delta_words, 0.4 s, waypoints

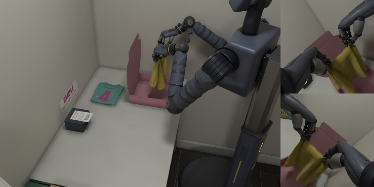R 143 942 1607, -33 93 -15, -93 -34 -14, 0, tips 14 39 124, 22 52 126, 3 55 126, -13 47 122, -28 49 109. L 111 943 1485, -21 94 28, 75 34 -57, 0, tips 19 -41 124, 23 -54 127, 7 -50 125, -13 -47 122, -28 -49 109. Base. Camera 1264, 0 63 77, 100 0 0

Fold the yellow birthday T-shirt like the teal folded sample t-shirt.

R right 0t507540477i496474487m502486492r500500500l500500500 L right 0t503462477i495528486m498510494r500500500l500500500 B500500500
